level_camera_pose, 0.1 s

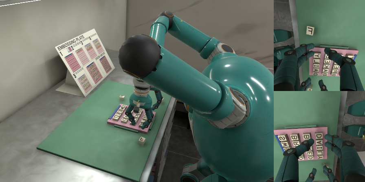R 90 556 822, 2 100 -2, 94 -2 -33, 28, tips 0 -23 146, 12 22 147, -12 22 147. L 39 561 692, -1 100 0, -96 -1 29, 26, tips 0 22 145, 12 -21 147, -12 -21 146. Base. Camera 635, 3 51 86, 100 -6 0
R522639456502600498594498467028t500500500i500500500m500500500 L510640423499600500404499529026t500500500i500500500m500500500 B500500500

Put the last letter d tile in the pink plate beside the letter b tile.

R522638458501600499595499467032t500496500i500504499m500504500 L509639422499600500404499529031t500504500i500496500m500496500
